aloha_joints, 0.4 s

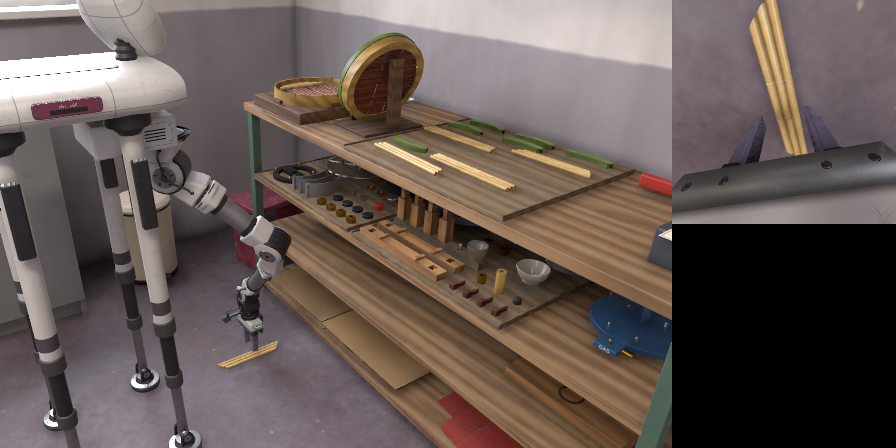R joints 34 53 -147 82 -138 42 -88, 494 86 62, -1 0 -100, 2 100 0, 50. Torso joints 330. Base. Camera -242 -1430 1365, 53 72 -44, 81 -58 2
[0.588, 0.931, -2.559, 1.429, -2.407, 0.726, -1.534, 0.45, 0.330, 0.000, 0.000, 0.000]

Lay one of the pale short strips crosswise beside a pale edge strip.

[0.588, 0.866, -2.553, 1.346, -2.425, 0.704, -1.560, 0.45, 0.331, 0.000, 0.000, 0.000]
